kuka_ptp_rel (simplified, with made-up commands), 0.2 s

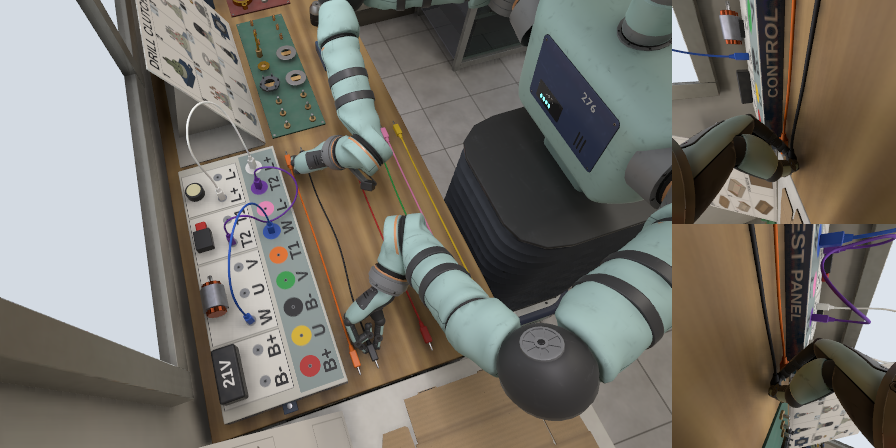R joints 92 44 -99 110 85 -129 124, 514 -202 12, 0 -70 -71, 100 0 0, 1, tips 12 29 104, 13 48 106, 6 37 56. L joints 97 44 -106 111 86 -124 126, 511 210 12, -1 70 -72, -100 -2 0, 0, tips 13 -31 104, 13 -50 106, 6 -37 56. Torso joints 181. Base. Camera 589 328 746, -11 -44 -89, -95 30 -3

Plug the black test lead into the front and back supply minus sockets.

R: PTP_REL {A1 0.83, A2 3.40, A3 3.19, A4 2.74, A5 -0.55, A6 3.59, A7 -1.42}
R: GRIP(0.0)
R: SET_thumb({thumb_x 0.6, thumb_y -3.5, thumb_z 1.9})
R: SET_index({index_x -0.8, index_y 3.3, index_z 2.7})
R: SET_middle({middle_x 0.0, middle_y 0.1, middle_z -1.5})
L: PTP_REL {A1 1.16, A2 3.76, A3 1.83, A4 2.84, A5 -0.33, A6 1.65, A7 2.20}
L: SET_thumb({thumb_x -0.5, thumb_y 2.3, thumb_z 0.9})
L: SET_index({index_x -0.6, index_y -1.8, index_z 0.7})
L: SET_middle({middle_x 0.0, middle_y -0.1, middle_z -1.4})
